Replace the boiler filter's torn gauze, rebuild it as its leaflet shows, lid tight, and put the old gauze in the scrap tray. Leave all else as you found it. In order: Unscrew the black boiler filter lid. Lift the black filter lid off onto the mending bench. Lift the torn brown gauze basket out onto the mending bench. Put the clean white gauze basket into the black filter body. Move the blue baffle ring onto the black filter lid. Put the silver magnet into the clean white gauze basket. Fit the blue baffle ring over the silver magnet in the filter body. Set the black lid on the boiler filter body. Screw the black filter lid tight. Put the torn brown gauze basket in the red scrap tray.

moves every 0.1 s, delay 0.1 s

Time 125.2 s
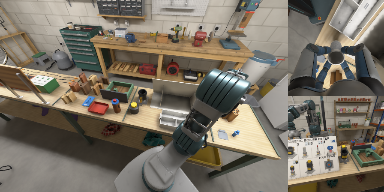C545 R602644349500600500544500590047t500467657i534500657m500533657r467500657e552553304

hold
R500488500
R498475500
R491464502500498500500
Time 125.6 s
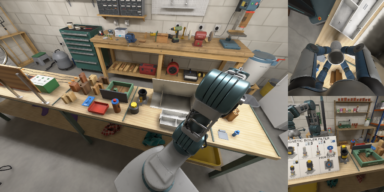C545 R602641349500600500544500590047t500467657i534500657m500533657r467500657e552553304

R482462506500495500500
R467473511500491500500
R454488514500488500500
R448496516500487501500
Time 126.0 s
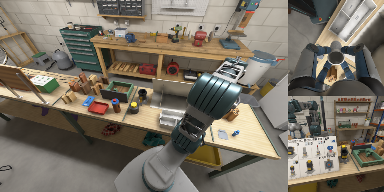C545 R592628353501600501536499593047t500467657i534500657m500533657r467500657e545553300

R447497516499486501500
R447497516499485501500
R447496516500484500500
R448496516500484500500
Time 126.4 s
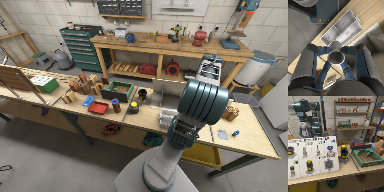C545 R570627359500600500516500599047t500467657i534500657m500533657r467500657e537554296

R448496516500484501500
R448496517500484501500
R448495517500484501500
R447495516500484501500
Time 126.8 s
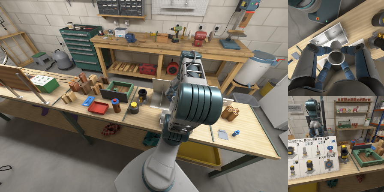C545 R548625366501600500492500600047t500467657i534500657m500533657r467500657e533555295

R448496516500484501500e498498511
R448496516500484500500
R448496517500484500500
R447497517500484501500
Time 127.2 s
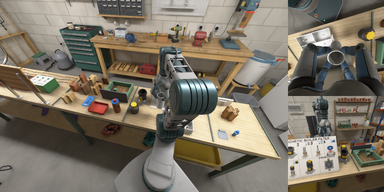C545 R525623373501600500469500595047t500467657i534500657m500533657r467500657e531555300

R448497517500485501500
R450497519501486501500
R451497522501487501500
R456497530500489501500
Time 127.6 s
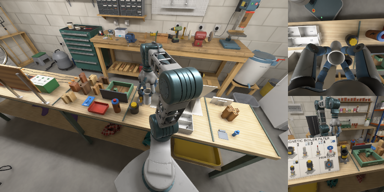C545 R504622380500600500450500586047t500467657i534500657m500533657r467500657e526553310

R463497538500492500500
R473499546501495500500
R483499550
R496499553501502501500
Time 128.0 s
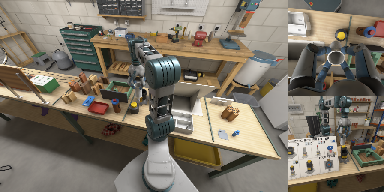C545 R489621397501600500440501580047t500467657i534500657m500533657r467500657e516553327

R508501552501504501500
R521508536501506500500
R529513517501507500500
R523509504
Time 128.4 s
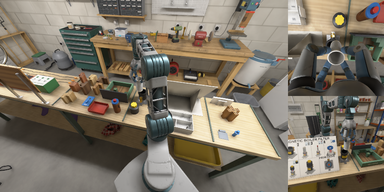C545 R493623414500600500445501584047t500467657i534500657m500533657r467500657e511559344

R511503500
hold
hold
hold
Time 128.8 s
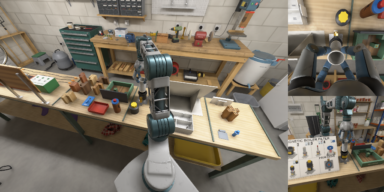C545 R497625415500600500447500585047t500467657i534500657m500533657r467500657e514558344

hold
R500504502
R500509502
R500512502
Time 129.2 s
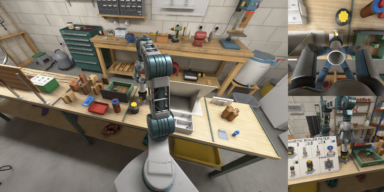C545 R497626415500600500448500585047t500467657i534500657m500533657r467500657e514559345

R500511500
R500507500
hold
hold
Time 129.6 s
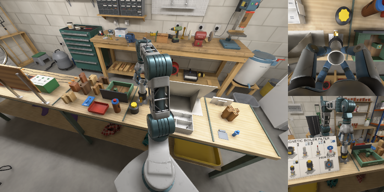C545 R497630416500600500448500585047t500467657i534500657m500533657r467500657e514559345

hold
R500510499
R500522498
R500530498
R500532499
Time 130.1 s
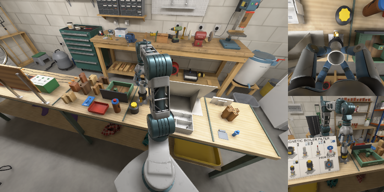C545 R497634415500600500448500585047t500467657i534500657m500533657r467500657e514559345

R500531500
R500528500
R500521499
R500514499
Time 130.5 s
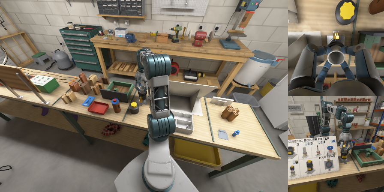C545 R497647415500600500448500585047t500467657i534500657m500533657r467500657e513560348

hold
R500502500
hold
Rt500508497i485499494m501486495r514499494
hold
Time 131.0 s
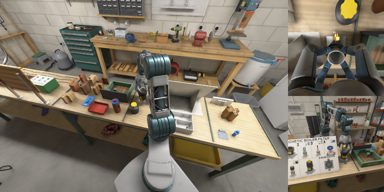C545 R497651415500600501448499585049t500466657i534500657m500534657r466500657e513561349

Rt500504499i493499498m500493498r507499498
Rt500500501i501500500m500501500r500500501
Rt500498500i502500500m500502500r498500500
Rt500496500i504500500m500504500r496500500
Rt500491500i508500500m500508500r491500500
Ri508500500m500508500r491500500
Ri505500500r494500500
hold
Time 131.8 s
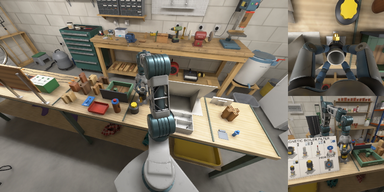C545 R497651415500600500448500585064t500458658i541500657m500541657r459500657e513561349

R500489500
R500469500
R492461501500499500500
R477469502500496500500
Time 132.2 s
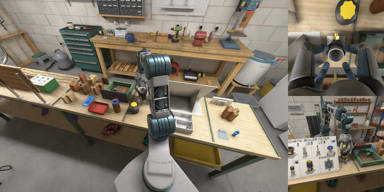C545 R497645415500600500448500585068t500456658i543500657m500543657r457500657e513560347

R465484497499493500500
R459494484499490500500
R459498474500490500500e489495486
R459499469500490500500
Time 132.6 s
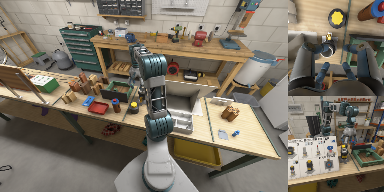C545 R485637413500600500440500580068t500456658i543500657m500543657r457500657e508559345

R460500470500490500500
R459501470500489500500
R459500470500489500500
R459500470500489500500
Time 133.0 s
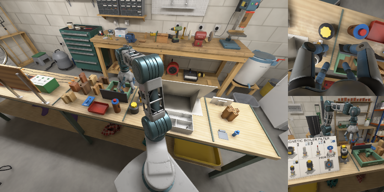C545 R468637400500600501429500570068t500456658i543500657m500543657r457500657e503557338

R459500471499490500500
R460500470499490500500
R469500477500492500500
R485500488500496501500
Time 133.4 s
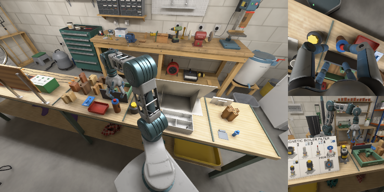C545 R453637389501600500420500560068t500456658i543500657m500543657r457500657e496556334

hold
R501500501
hold
R500503500t500501500r501500500
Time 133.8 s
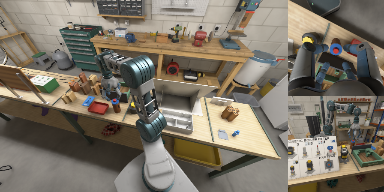C545 R447637384500600500417500556068t500456658i543500657m500543657r457500657e495556332

R500518500t500504499i494500499m500495499r506500499
R500533500t500501500i500500501m500501500r501500500
R500534501i500500501m500500501
R501526501m500501501
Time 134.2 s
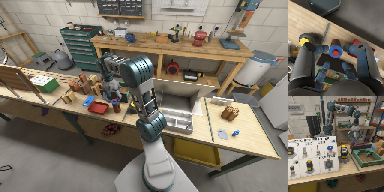C545 R447644384500600500417500556064t500459657i540500657m500542657r460500657e494557334

R501514500i501500500
hold
hold
hold
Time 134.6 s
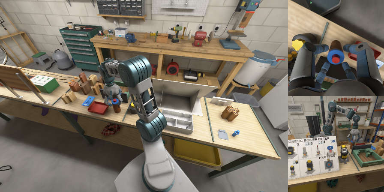C545 R447651384500600500417500556066t500458658i542500658m500543658r458500657e493558336

Rt500505500i494500500m500495500r505500500
hold
Rt500505500i494500500m500495500
Rt500505500i494500500m500495500r505500500
Rt500505500i494500500m500495500r505500500
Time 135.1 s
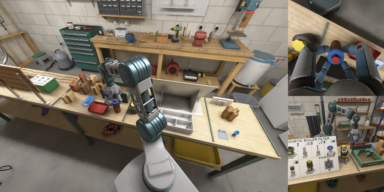C545 R447651384500600500417500556057t500463657i537500658m500538658r462500657e493558336

Rt500505500i494500500m500495500
Rt500505500i498500500m500495500r501500500
Rt500502499i496500498m500497499r503500499
Rt500505498i491500497m500492497r508500498
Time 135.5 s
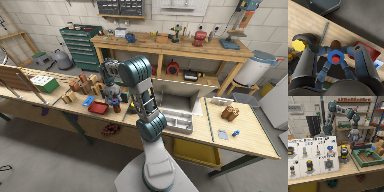C545 R447651384500600500417500556048t500467658i533500658m500534658r465500658e493558336

Rt500508497i487500495m500488495r513500496
R500494500t500508497i487500495m500487495r513500495
R500483500i487500495
R505472500m500488496
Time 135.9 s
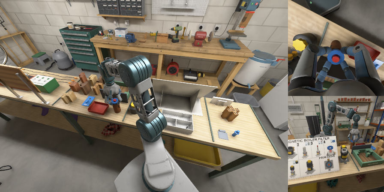C545 R447649384500600500417500556046t500468657i532500657m500533657r467500657e493558335

R513465500500502500500r512500496
R526470500500506500500
R541486500500509499500
R550500501499511499500
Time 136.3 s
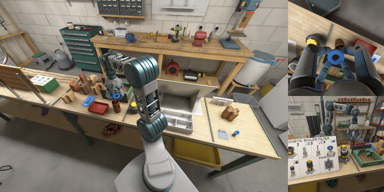C545 R454637385499600501420499560046t500468657i532500657m500533657r467500657e499555331

R553504501499511500500
R549510501500510500500
R542521500500509500500e522499496
R529533500500507499500e512501505
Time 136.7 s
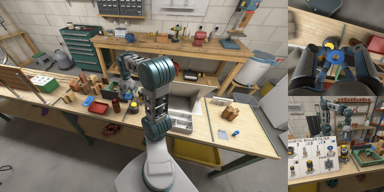C545 R475640385499600501430499572046t500468657i532500657m500533657r467500657e510553326

R514542501
R503539500
R500527500500500500500
R500513500
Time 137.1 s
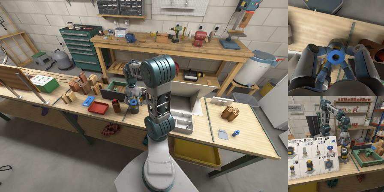C545 R481656385500600500434500575046t500468657i532500657m500533657r467500657e512554330

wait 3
R500500500
Rt500506498i490500497m500491497r509500497
Rt500502499i497500499m500497499r503500499
Rt500499500i501500500m500501500r499500500
